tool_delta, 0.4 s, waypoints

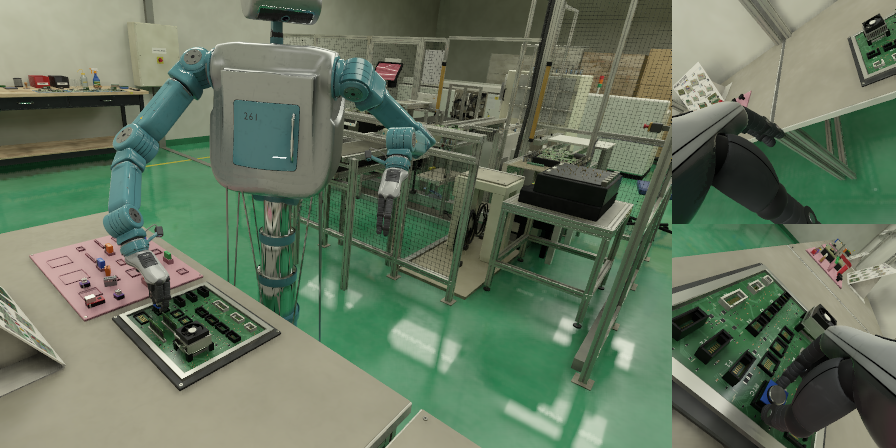R -401 599 874, 3 100 -3, 75 -4 -66, 11, tips 15 28 124, 15 63 125, 6 45 63. L 149 392 993, 0 100 0, 20 0 98, 96, tips 15 12 123, 21 -106 124, 4 -106 125. Base. Camera 622, 2 38 93, 100 -6 0

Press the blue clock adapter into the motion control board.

R501498517501501500489t504535485i506468485m500500501 L500500500 B500500500
